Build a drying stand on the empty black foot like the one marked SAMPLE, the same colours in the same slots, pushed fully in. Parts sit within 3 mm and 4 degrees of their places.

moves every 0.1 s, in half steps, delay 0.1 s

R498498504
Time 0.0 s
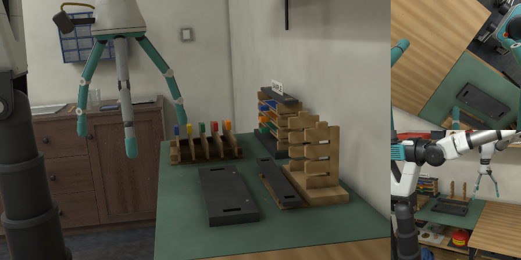C515 R469542392500600500485500599175t500404700i583548700m417548700e407430342

B499504499
B498513498
B496525496
R496494512 B494538493
B492549491
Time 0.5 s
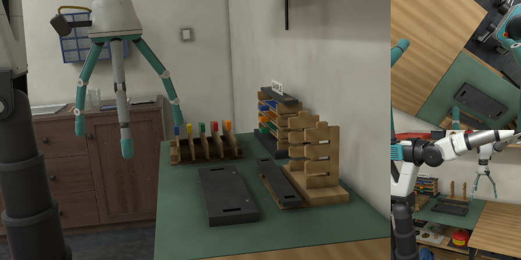C515 R466542398500600501486499599175t500404700i583548700m417548700e403430350

B491557490
B490561490
B489563489
R501500502 B489562489
B490560489
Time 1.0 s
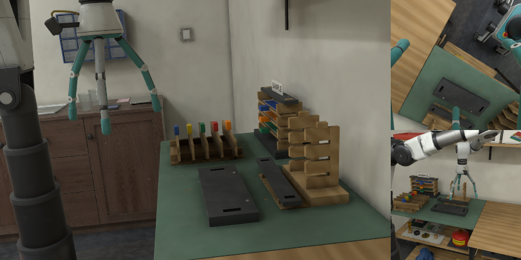C515 R452541429500600500490500599175t500404700i583548700m417548700e388430381

B491554490
B492546491
R501500494 B494536493
B496525496
B498513498
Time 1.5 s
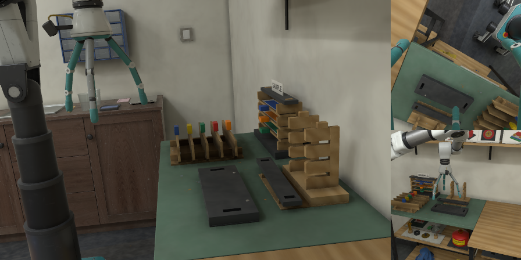C515 R443541449500600500493500600175t500404700i583548700m417548700e378430402

hold
hold
hold
hold
hold
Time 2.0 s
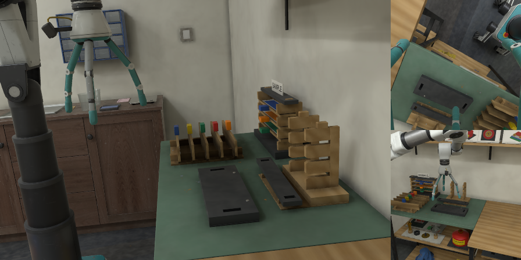C515 R444542447500600501493499600175t500404700i583548700m417548700e377430403

hold
hold
hold
hold
hold
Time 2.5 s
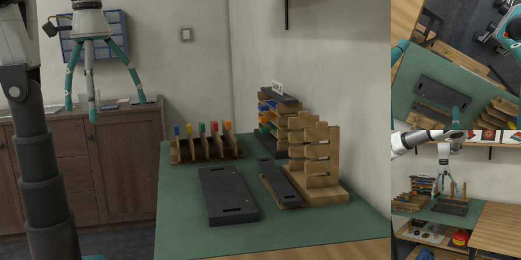C515 R443542449500600500493500600175t500404700i583548700m417548700e378430404

Re492508496
Re488530489
Re482552480
Re480566477
Re481568479
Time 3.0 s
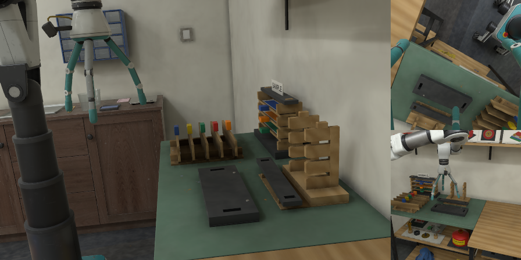C515 R443541448500600500493500600175t500404700i583548700m417548700e376436401

Re484564482
Re487554487
Re492550491
Re490542492
Re491538494
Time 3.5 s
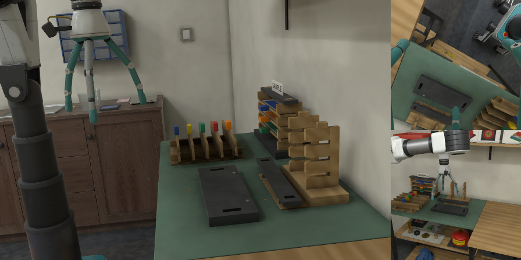C515 R443542448500600500493500600175t500404700i583548700m417548700e373448398

hold
hold
hold
hold
hold
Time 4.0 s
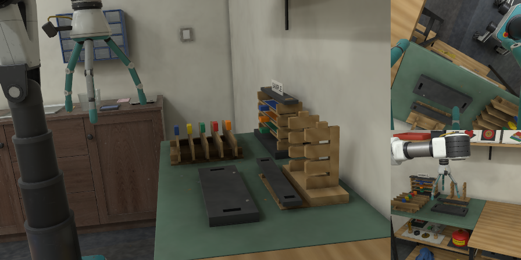C515 R443542448500600500493500600175t500404700i583548700m417548700e373452398

R499498506
R509500511501500497500t500506500i495497500m505497500
R525504517500500493500t500512500i490494500m510494500
R553512530500500488500t500512500i490494500m510494500
R579520544501500483500t500511500i491495500m509495500
R601528556503500479500t500511500i490495500m510495500
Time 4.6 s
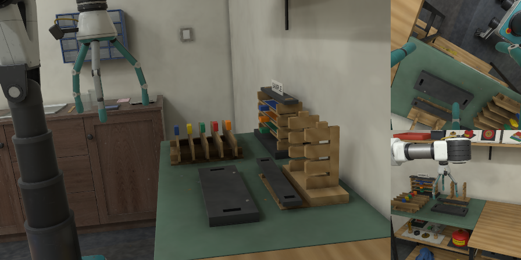C515 R452544453506600500493500600148t500420700i570540700m430540700e378459398

R612530561502500475500t500511500i490495500m510495500
R618530564501500473500t500511500i491495500m509495500
R618530564502500470500t500511500i491494500m509494500
R619532565501500468500t500511500i491494500m509494500e566580531
R620532563502500467500t500511500i490494500m510494500
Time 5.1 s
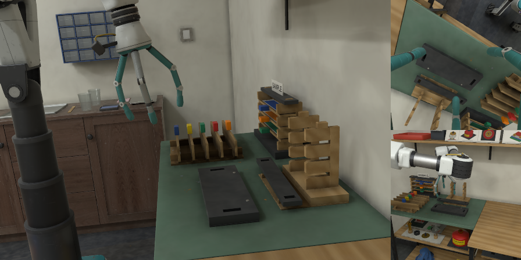C515 R475550463522598502493500600115t500437700i556532700m444532700e394481402

R620534563502500467500t500511500i490495500m510495500
R619534561502500470500t500511500i490494500m510494500
R620538560501500473500t500511500i490494500m510494500
R622538559501502476500t500512500i490494500m510494500
R623540556500502478500t500512500i490494500m510494500
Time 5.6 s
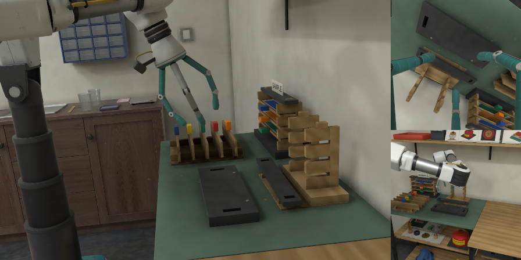C515 R503558475541591503493500600075t500457700i539522700m461522700e407495412

R624540555501500480500t500512500i489494500m511494500
R624538555501500483500t500512500i489494500m511494500
R624538555500500486500t500511500i489494500m511494500
R624538555500500488500t500506500i495497500m505497500
R626536554500500488500t500504500i495497500m505497500
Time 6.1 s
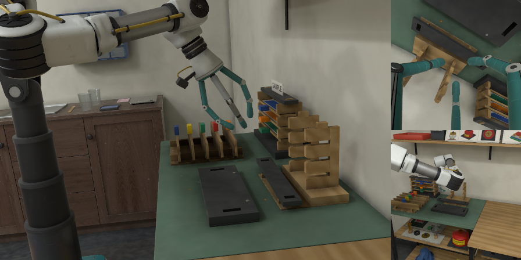C515 R526565484549587503493500600043t500473700i525514700m475514700e421506427

R622536547501500487500t500507498i492495498m508495498
R615532540500500486500t500501500i498499500m502499500
R592526528500500486500e540512557
R569518517501500487500
R539510508501500490500t500499500
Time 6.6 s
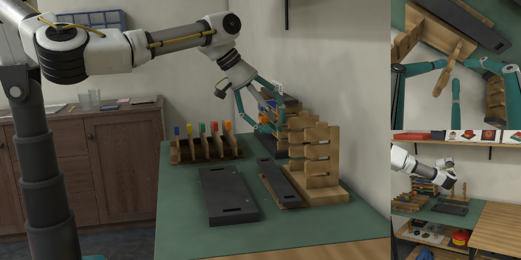C515 R548571491555583504493500600038t500475700i522513700m478513700e432511441

hold
hold
hold
hold
hold
hold
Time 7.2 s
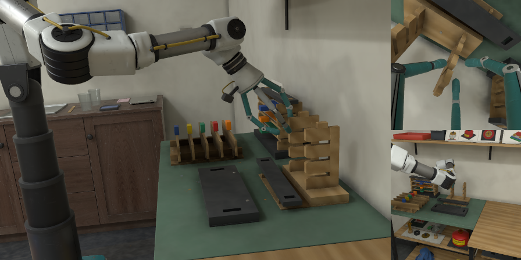C515 R551572491557582504493500600038t500475700i522513700m478513700e433511442

hold
R496494505
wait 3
R497496502
hold
hold
R503504501
R510514501
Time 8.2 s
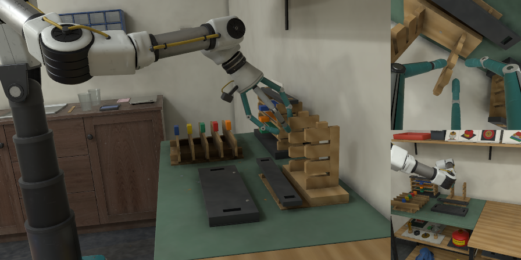C515 R551572491557582504493500600038t500475700i522513700m478513700e433511442

R523530502
R532544501
R537554502
R540558503
R538554504
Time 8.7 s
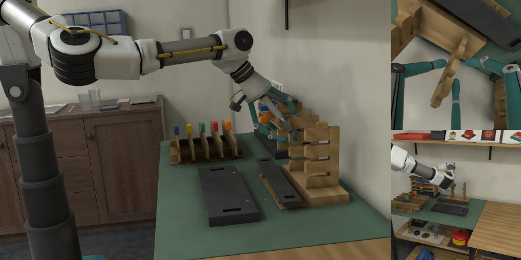C515 R558582491557582504493500600038t500475700i522513700m478513700e436513448

R534548504
R525536505
R517526503
hold
hold
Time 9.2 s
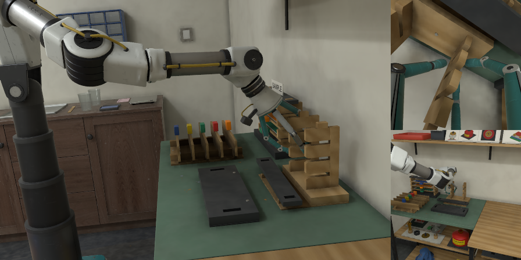C515 R562588492557582504493500600038t500475700i522513700m478513700e439514455

hold
R498498501
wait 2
Rt500514500i489494500m511494500
hold
Rt500514500
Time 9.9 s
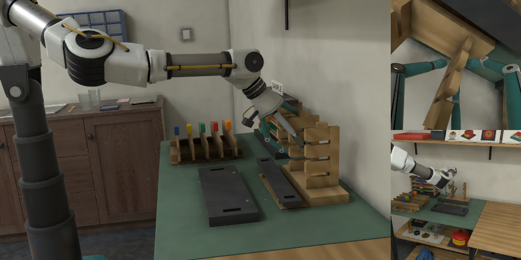C515 R563589492557582504493500600019t500485700i514509700m486509700e439514455

Rt500509499m503497499
Rt500513499i497496499m504495499
Rt500515497i496494498m504493498
Rt500517495i495491497m506490497
Rt500518493i495488497m506486496
